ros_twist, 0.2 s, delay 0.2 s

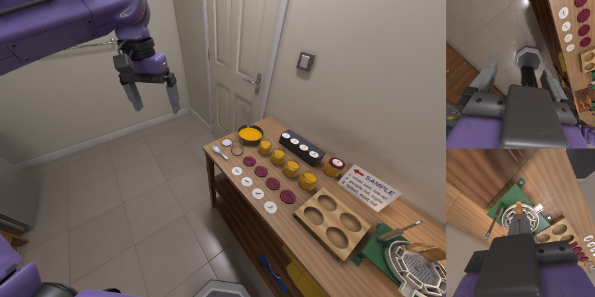R 186 -607 211, 0 0 -100, -16 99 0, 5. L 494 228 482, 0 0 -100, 0 -100 0, 94. Base. Camera 130 9 708, 70 8 -71, 11 -99 0

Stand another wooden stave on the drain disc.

right_twist: {linear: {x: 0.135, y: -0.077, z: -0.026}, angular: {x: 0.01, y: 0.04, z: -0.32}}
right_gripper: {position: 0.000}
left_twist: {linear: {x: 0.000, y: 0.000, z: 0.000}, angular: {x: 0.00, y: 0.00, z: 0.00}}
left_gripper: {position: 0.094}
cmd_vel: {linear: {x: 0.000, y: 0.000}, angular: {z: 0.00}}
